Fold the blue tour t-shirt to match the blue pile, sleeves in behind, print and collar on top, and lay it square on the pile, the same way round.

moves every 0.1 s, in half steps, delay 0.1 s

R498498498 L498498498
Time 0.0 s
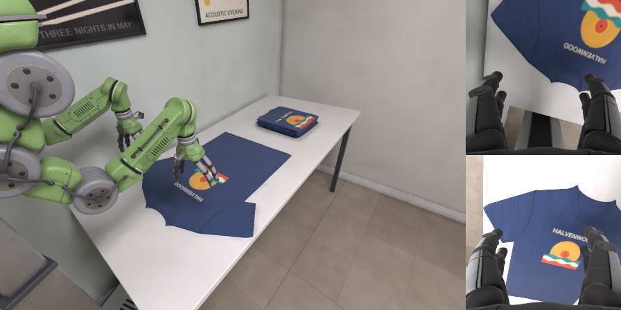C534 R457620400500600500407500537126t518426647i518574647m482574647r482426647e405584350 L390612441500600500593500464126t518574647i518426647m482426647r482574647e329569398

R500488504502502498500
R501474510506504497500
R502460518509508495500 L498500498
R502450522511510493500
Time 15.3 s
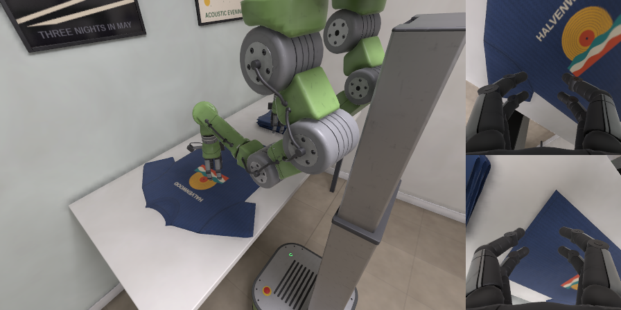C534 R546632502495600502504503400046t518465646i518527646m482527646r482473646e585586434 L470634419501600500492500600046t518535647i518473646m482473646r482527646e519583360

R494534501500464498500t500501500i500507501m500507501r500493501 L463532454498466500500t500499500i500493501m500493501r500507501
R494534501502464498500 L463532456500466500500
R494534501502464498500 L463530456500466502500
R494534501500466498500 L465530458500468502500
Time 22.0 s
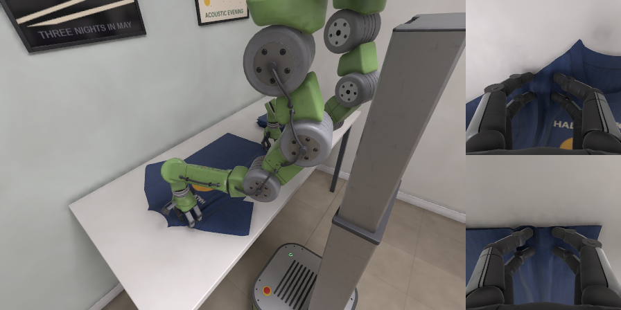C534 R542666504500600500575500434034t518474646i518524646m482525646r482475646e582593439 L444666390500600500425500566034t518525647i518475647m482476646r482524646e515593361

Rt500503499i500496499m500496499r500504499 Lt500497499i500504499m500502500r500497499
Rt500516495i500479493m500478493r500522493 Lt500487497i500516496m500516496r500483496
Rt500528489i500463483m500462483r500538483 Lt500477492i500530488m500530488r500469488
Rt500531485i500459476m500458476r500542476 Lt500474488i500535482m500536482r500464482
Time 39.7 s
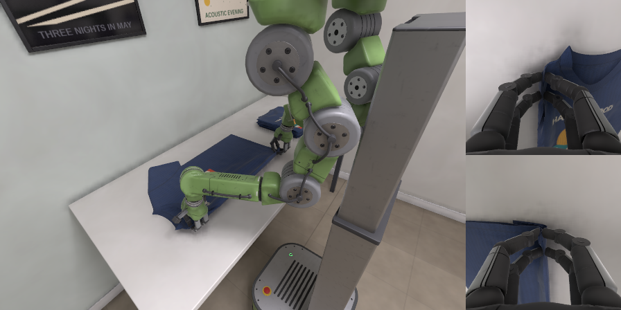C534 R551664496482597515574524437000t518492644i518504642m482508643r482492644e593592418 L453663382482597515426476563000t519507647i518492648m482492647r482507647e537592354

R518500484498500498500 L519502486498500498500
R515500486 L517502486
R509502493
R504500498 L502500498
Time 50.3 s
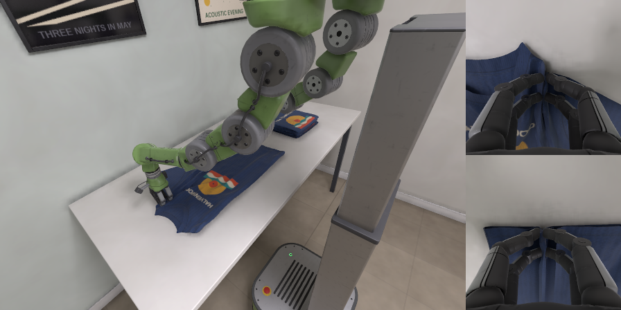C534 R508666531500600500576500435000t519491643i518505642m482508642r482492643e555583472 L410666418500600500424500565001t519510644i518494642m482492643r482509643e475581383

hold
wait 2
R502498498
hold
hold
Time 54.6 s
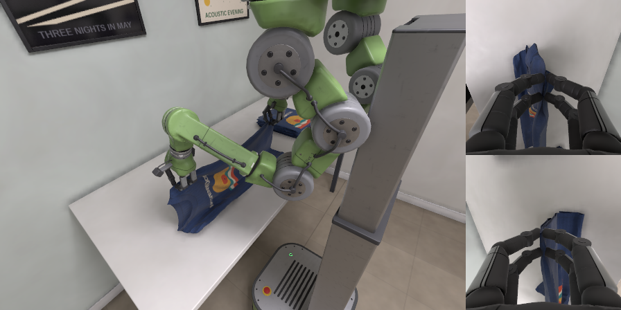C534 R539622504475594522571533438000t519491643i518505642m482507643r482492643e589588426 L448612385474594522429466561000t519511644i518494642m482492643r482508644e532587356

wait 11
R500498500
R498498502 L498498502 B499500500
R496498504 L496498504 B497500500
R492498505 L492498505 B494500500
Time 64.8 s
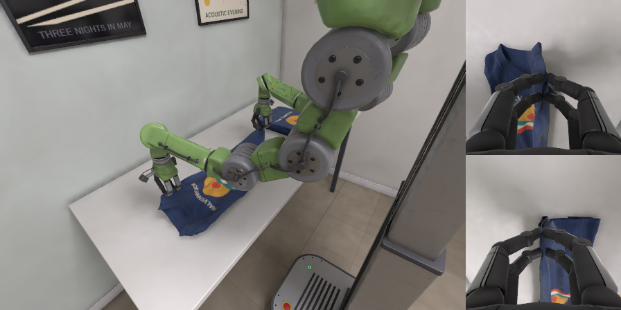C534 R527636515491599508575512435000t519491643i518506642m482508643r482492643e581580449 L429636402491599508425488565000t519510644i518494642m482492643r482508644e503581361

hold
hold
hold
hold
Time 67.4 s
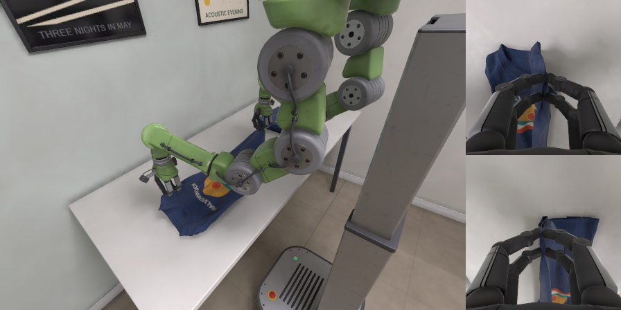C534 R528636515491599508575512435000t519491643i518506642m482508643r482492643e577587448 L429636401490599508425487565000t519510644i518494642m482492643r482508644e504589364

R524500479 L524500479 B516500501
R526498479 L524500479 B515500501
R524498479 L524498479 B514500500
R522500481 L522498481 B513500500
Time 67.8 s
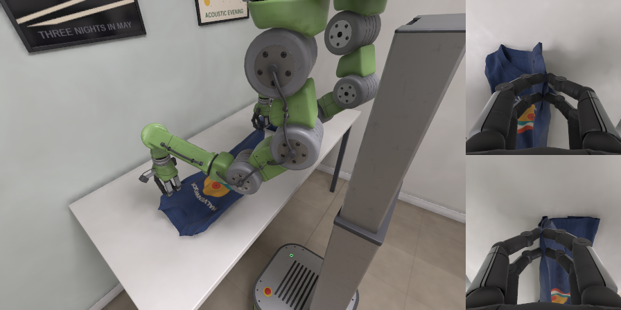C534 R527636515491599508575512435000t519491643i518506642m482508643r482492643e576588447 L429636401490599508425487565000t519510644i518494642m482492643r482508644e504590366

R522500483 L520498484 B512500500
R519498486 L519500486 B511500500
R517498486 L517500486 B510500500
R515498488 L515500486 B509500500
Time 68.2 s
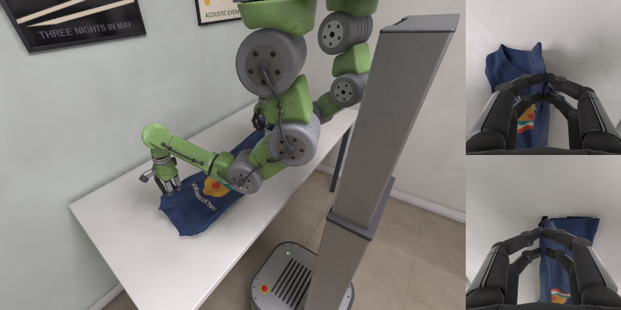C534 R527636515491599508575512436000t519491643i518506642m482508643r482492643e575588447 L429636401491599508425487565000t519510644i518494642m482492643r482508644e504590367

R513500489 L513498489 B507500500
R509500491 L509498493 B506500500
R507498493 L507498493 B504500500
R506498497 L506498495
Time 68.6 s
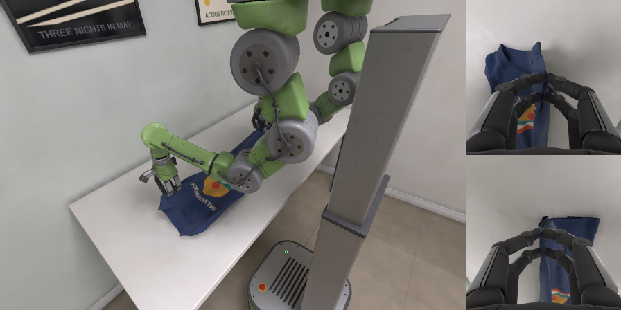C534 R527636515491599508575512435000t519491643i518506642m482508643r482492643e574588446 L429636401491599508425488565000t519510644i518494642m482492643r482508644e504590368

B501500500
hold
hold
hold
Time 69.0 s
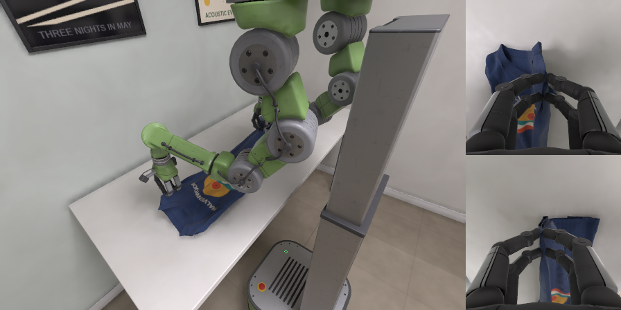C534 R527636515491599508575512435000t519491643i518506642m482508643r482492643e574588447 L429636401491599508425488565000t519510644i518494642m482492643r482508644e504590368

hold
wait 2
R498504502 L498504502500500498500
R493508507498502498500 L493508507498500498500
R489512509 L487512511498500498500
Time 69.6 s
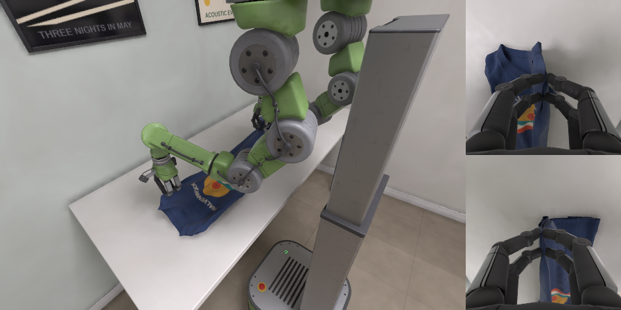C534 R527637516491599508575512435000t519491643i518506642m482508643r482492643e573588448 L428636402492599508425488565000t519510644i518494642m482492643r482508644e503590368

R487514511498500496500 L485514512498500496500
R485516512498500496500 L487516511498500496500
R485516512496500496500 L485516512496500496500
R485518514496500496500 L483518514496500496500
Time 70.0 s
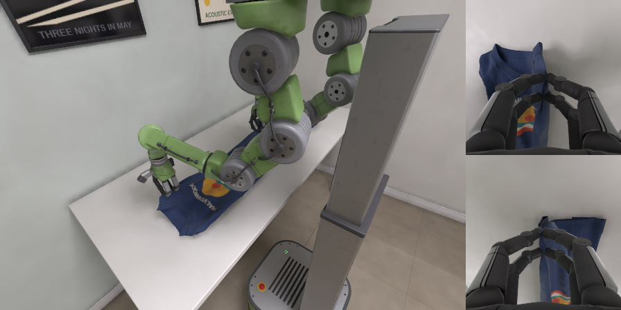C534 R523640518494600505575508435000t519491643i518506642m482508643r482492643e570588452 L425640405494600505425492565000t519510644i518494642m482492643r482508644e498590371

R484518516498500496500 L484520516498500496500
R482522516498500496500 L482520516498500496500
R480522516498500496500 L480522516496500496500
R480522518496500496500 L480522518496500496500
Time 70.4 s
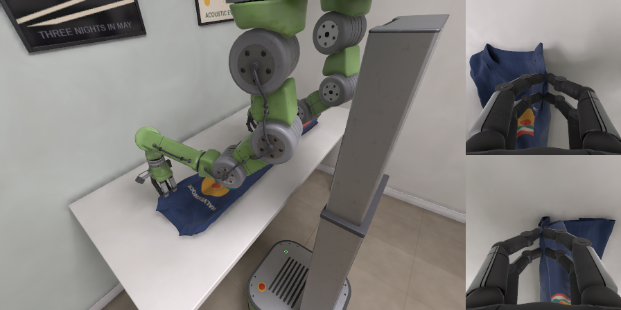C534 R519645522498600502576503435000t519491643i518506642m482508643r482492643e565588458 L420645409498600502424497565000t519510644i518494642m482492643r482508644e491589375

R480522518496500496500 L480522518498500496500
R478522519495500494500 L480524518498500496500i500537472
R478524519497500494500 L478524519496500496500
R478524519498500496500 L478524519495500494500
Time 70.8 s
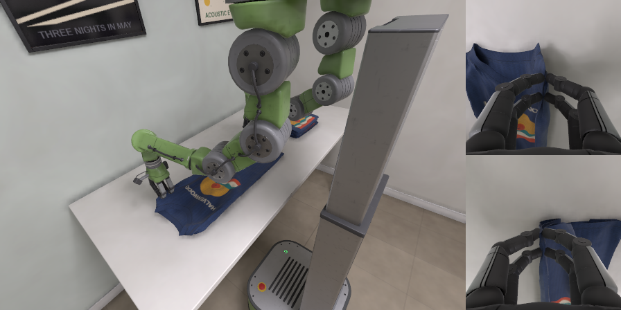C534 R515650526501600499576498434000t519491643i518506642m482508643r482492643e559586465 L416650412501600499424501565000t519510644i518494642m482492643r482508644e484588379

R480526516496500496500 L480526516495500494500
R480526516496500496500 L480526516498500496500
R480526516498500496500 L480526516498500496500
R482524518498500496500 L482524516496500496500
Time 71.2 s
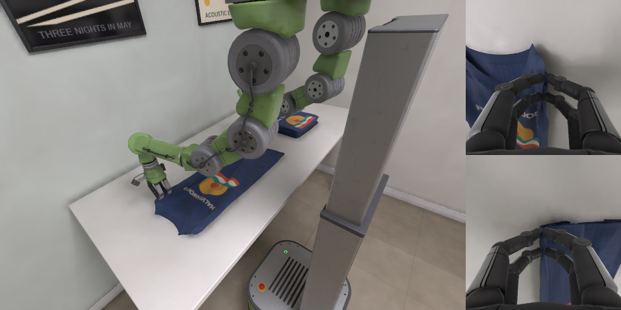C534 R510656530505600495575493435000t519491643i518506642m482508643r482492643e553584473 L411656416505600496424507565000t519510644i518494643m482492643r482508644e475585384

R484524516498500496500 L484522516496500496500
R483522514498500496500 L484522516
R485518514498500496500 L483518514498500498500
R485512514498500498500 L485512512498500496500
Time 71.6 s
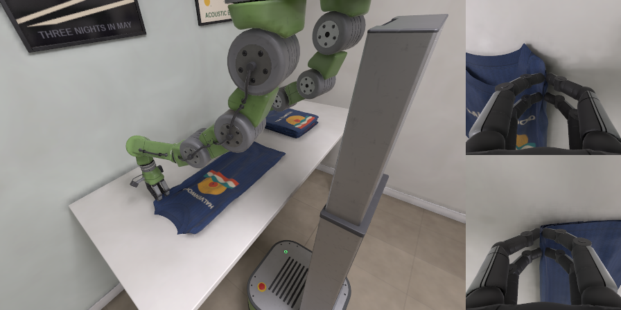C534 R506662534508599493575489435000t519491643i518506642m482508643r482492643e547580480 L407662420508599493425511565000t519510644i518494643m482492643r482508644e468580389

R487508511498500498500 L487508510498500498500
R489504509498500498500 L489506509498500498500
R491502507 L493502507
R496500502500500498500 L496498504
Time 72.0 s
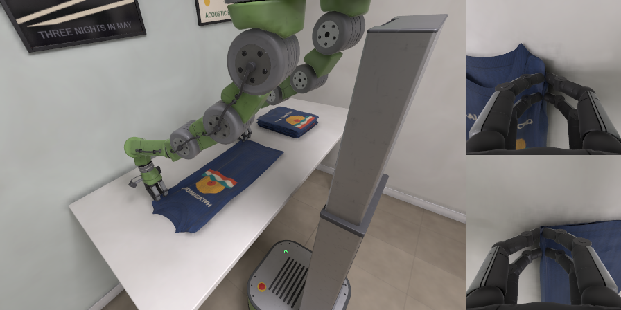C534 R503664536510599491575486435000t519491643i518506642m482508643r482492643e542575485 L404664423511599491425514565000t519510644i518494643m482492643r482508644e461574393

L502498500
hold
R504498498
hold
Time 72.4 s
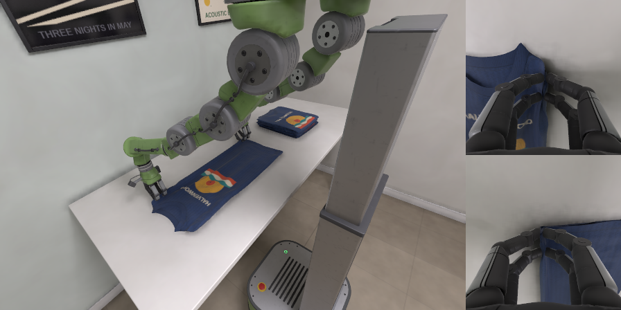C534 R502664537511599491575486435000t519491643i518506642m482508643r482492643e541575486 L404664423510599491425514565000t519510644i518494643m482492643r482508644e461574393

hold
hold
hold
L504496498
hold
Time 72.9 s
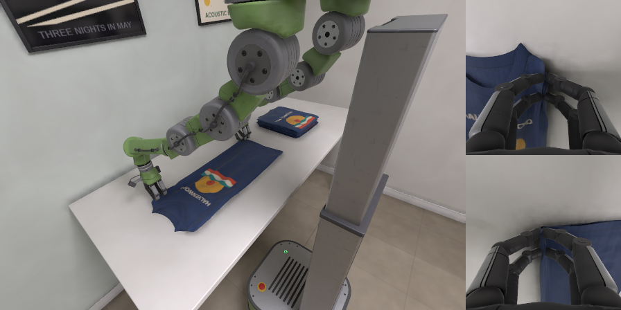C534 R502664537511599491575486435000t519491643i518506642m482508643r482492643e541575486 L404664423510599491425514565000t519510644i518494643m482492643r482508644e461574393

hold
hold
R502498498t499525485i500466475m500464475r500536475 Li500537473m500539471r500461471
R500498500t499522488i500470480m500468480r500532480 L502498500t500479488i500528483m500530481r500470481
R498498500502500502500t499515493i500478488m500476487r500524487 L500498500t500494498i500507497m500509496r500491496
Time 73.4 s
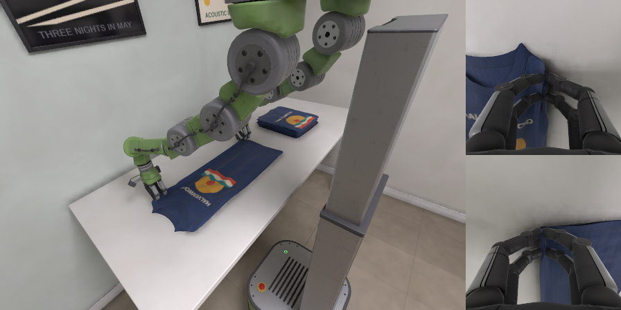C534 R502664537511599491575486435000t519491643i518506643m482508643r482492643e541574486 L404664423510599491425514565000t519510644i518494643m482492643r482508644e461574393

R498496502502500504500t500502500i500497499m500495498r500506498 L498498502502500502500t500506502i500491503m500493502r500507502
R498496502502500504500t500490503i500513504m500511503r500489503 L498496502502500504500t500511502i500484504m500487503r500514503
R498496502502500504500t500491503m500511503r500490503 L498494502502500504500t500509502i500486504m500489503r500512503
R498494500504500504500t500485502i500519503m500517503r500483503 L498494502504500504500t500509501i500488502m500488502r500512502
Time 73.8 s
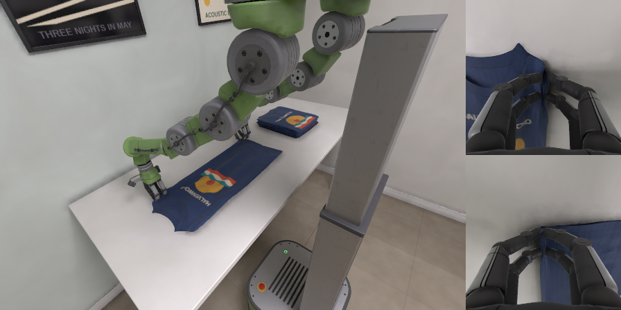C534 R501664538508599493575489435014t519484646i518514646m482514645r482485645e542575485 L403664424509599492425511565021t519519646i518482646m482482646r482518646e461574393

R498492502504500504500t500496500i500507501m500507501r500494501 L498492502504500504500t500503500i500496500m500496500r500504500
R498490500502500504500t500494500i500507500m500507500r500493500 L498490500502500504500t500506500i500494500m500493500r500506500
R498486500503500506500t500498500i500502500m500502500r500497500 L500488500503500506500t500502500i500498500m500498500r500502500
R500482500505500506500t500492500i500507500m500507500r500492500 L500482500505500506500t500507500i500493500m500493500r500507500
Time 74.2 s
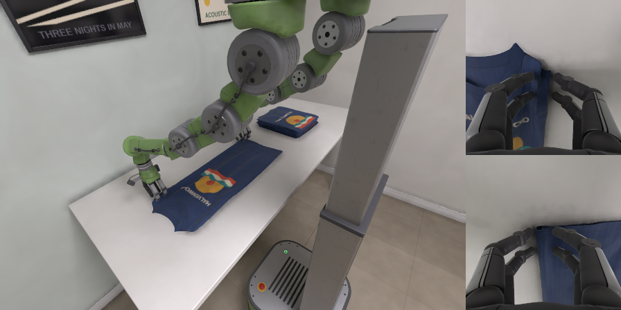C534 R500662538505600495575493435032t519476647i518524647m482524646r482476647e543577484 L402662425505600495424507565034t519525647i518475647m482475647r482525647e463576392

R502476500507500505500t500498500i500503500m500503500r500497500 L502476500507500505500t500502500i500497500m500498500r500503500
R502470498507500507500t500494500i500507500m500507500r500493500 L502468498507500507500t500507500i500493500m500493500r500507500
R504464496505500508500t500498500i500503500m500503500r500497500 L506464495505500508500t500502500i500498500m500498500r500502500
R506456495t500493500i500508500m500508500r500493500 L506456495t500507500i500493500m500493500r500507500
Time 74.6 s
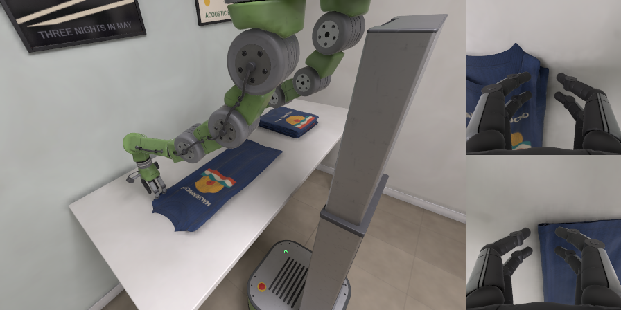C534 R500657539501600499576499435042t519471647i518529647m482529647r482471647e547580479 L402657425501600499424501565044t519530647i518470647m482471647r482530647e469580388

R506454495t500498500i500502500m500502500r500498500 L508456497t500502500i500497500m500497500r500502500
R508464495502500500500t500493500i500507500m500507500r500493500 L512468503500496500500t500507500i500493500m500492500r500507500
R509476495504500498500t500489500i500511500m500510500r500489500 L521486508500494500500t500507500i500492500m500492500r500508500
R511480495504500496500t500485500i500516500m500516500r500484500 L527492511500490500500
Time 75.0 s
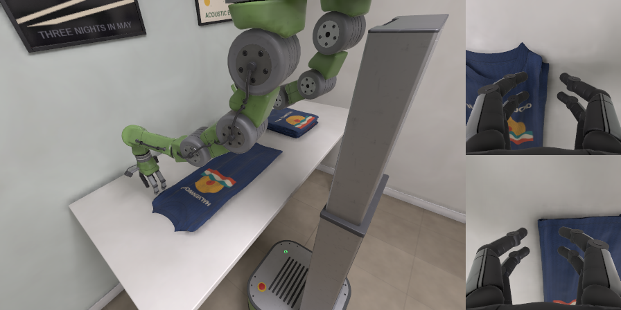C534 R501649538501600502576501434059t519462647i518537647m482537647r482463647e549581476 L404650425500600500423500564058t519537647i518463647m482463647r482536647e472581387

R511478495504500496500t500483500i500518500m500518500r500482500 L532490515500488500500
R515474494504500496500t500483500i500518500m500519500r500482500 L536488516500488498500
R517472492504500496500t500483500i500518500m500518500r500482500 L538488518500488498500
R517470492506500495500t500484500i500518499m500518499r500482499 L540488520500486500500
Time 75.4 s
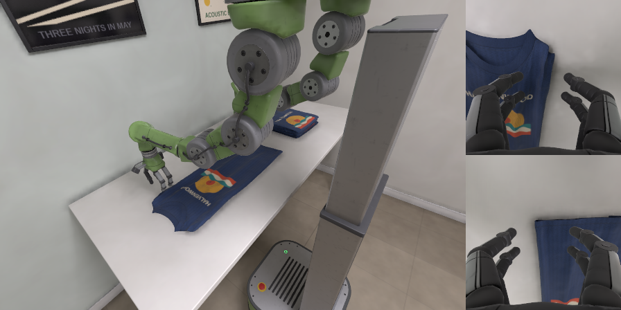C534 R504644537503600504575500434097t519444647i518556647m482556647r482444647e551581474 L410648429500600500418500557065t519540647i518460647m482460647r482541647e477583388

R517468490506500495500t500488500i500515499m500515499r500485499 L542488519500484500500
R517466490506500495500t500492500 L545486521500484500500
R519466492505500493500t500494500m500504500r500496500 L547484521500484500500
R519464492505500493500t500497499 L549484523500482500500
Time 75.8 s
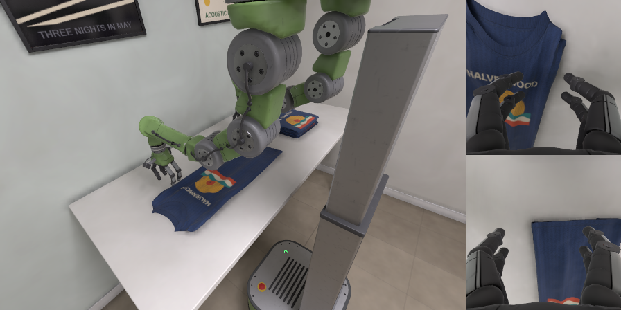C534 R507637535506599508576501435126t519428647i518574646m482574646r482426646e553581470 L419645433499600500412500547065t519540647i518459647m482460647r482541647e483585387

R519462492507500493500t500499500 L549486525502482498500
R521462490507500493500 L551486524500482498500
R521462490505500493500 L551484524500482500500
R521462490507500493500 L551484524500480500500
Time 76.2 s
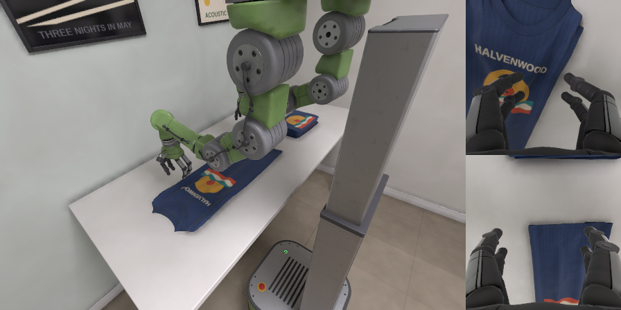C534 R512629534511598513576500435126t519426647i518574646m482574646r482426646e555579467 L430642439500600500406500535065t519540647i518459647m482460647r482541647e489587388

R521460490507500493500 L553484524500480498500
R521462490505500493500 L551484524500482498500
R519462492505500493500 L551486522502482500500
R519464492507500493500 L549484523502482500500
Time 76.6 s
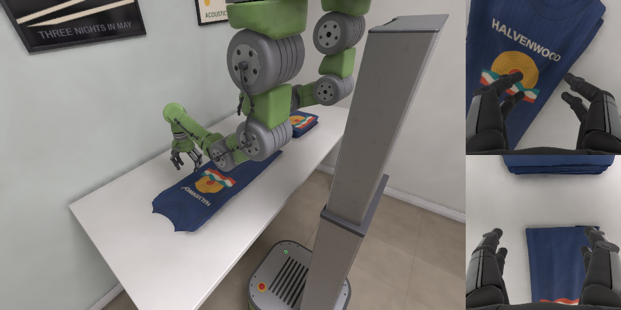C534 R516621532515597518576500435126t519426647i518574646m482574646r482426647e557577464 L441639444500600500402500521065t519540647i518459647m482460647r482541647e494588388

R519466490507500493500 L547484523500484500500
R517466490505500493500 L545486521500484498500
R517468490505500493500 L542488519500484498500
R517470492506500495500 L540488520500486500500
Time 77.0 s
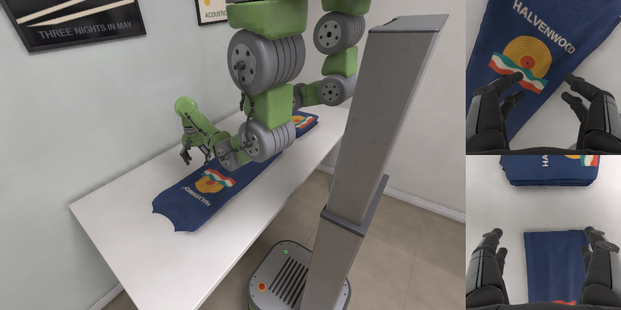C534 R520614531520595523576500435126t519426647i518574646m482574646r482426647e558575461 L451636449500600500400500508065t519540647i518459647m482460647r482541647e497588389

R515472492506500495500 L538488518500486500500
R513474492504500496500 L534488514500488500500
R513476492504502496500 L532490513500488500500
R511478495504502496500 L528492513502490498500
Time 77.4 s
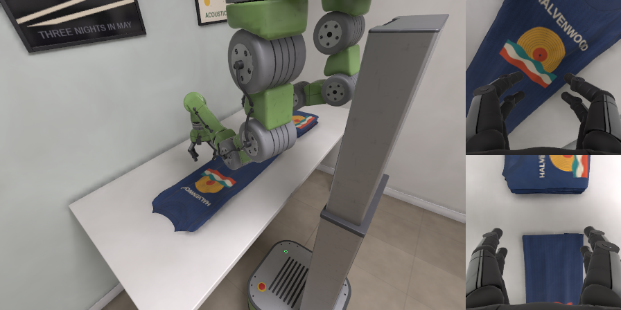C534 R523608530522594527576500435126t519426647i518574646m482574646r482426647e560573459 L459633453499600500400499498065t519540647i518459647m482460647r482541647e499588390

R509482495504500496500 L523492511502492498500
R506490495 L515494506500496500500
hold
hold
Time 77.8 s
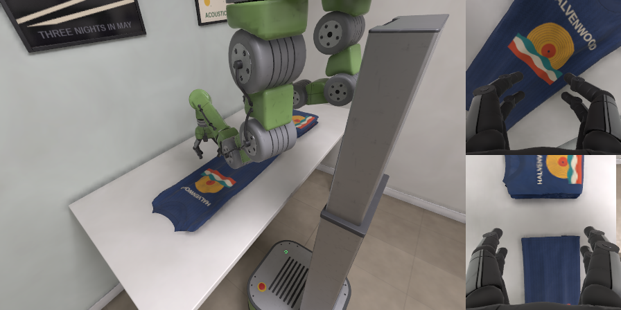C534 R525605529525593528576500435126t519426647i518574646m482574646r482426647e560572458 L463632455500600500400500493065t519540647i518459647m482460647r482541647e500588390

hold
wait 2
R500498496 L498498496
hold
R500498498 L500500498
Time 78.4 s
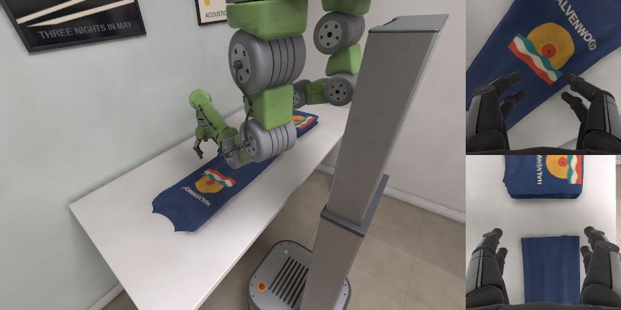C534 R525605529525593528576500435126t519426647i518574646m482574646r482426647e560572458 L463632455500600500400500493065t519540647i518459647m482460647r482541647e500588390

hold
hold
R502498498
B500495500
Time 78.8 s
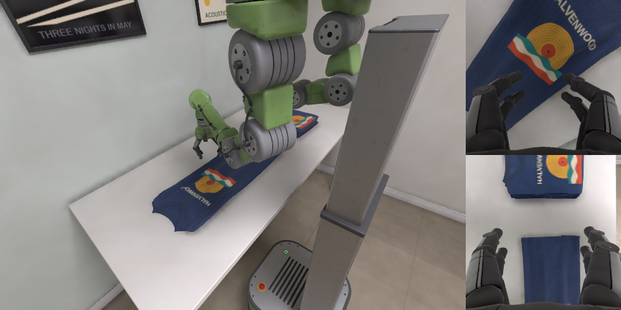C534 R524605529525593528576500435126t519426647i518574646m482574646r482426647e560572459 L463633455500600500400500493065t519540647i518459647m482460647r482541647e500588390

B499487500
B499478500
B498469500
B498460499
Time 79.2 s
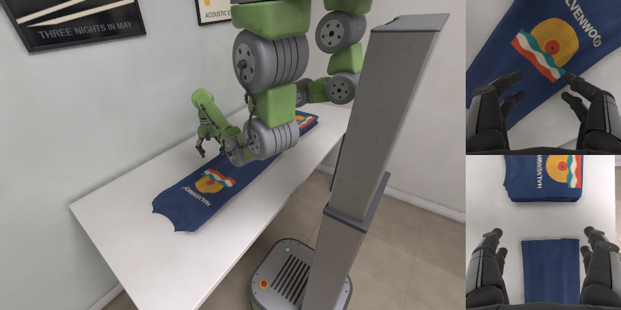C534 R530605534525592529576500435126t519426647i518574646m482574646r482426647e566572465 L468633461500600500400500493065t519540647i518459647m482460647r482541647e506588397

B497453499
B497448500
B497444500
B497441500
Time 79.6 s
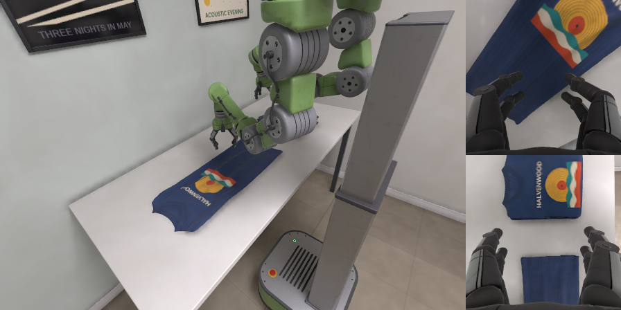C534 R546605551525593528575500434126t519426647i518574646m482574646r482426647e581572481 L484633478500600500400500493065t519540647i518459647m482460647r482541647e521588413

B497440499
B497441499
B496441499
B496445500
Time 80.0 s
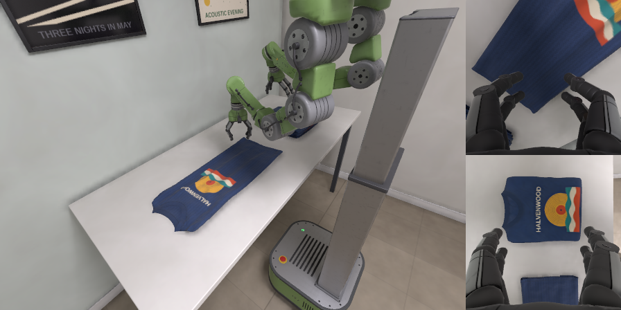C534 R564605570525593528575500434126t519426647i518574646m482574646r482426647e599572499 L502633497500600500400500494065t519540647i518459647m482460647r482541647e539588431

B497448500
B498455500
B498461499
B498469499
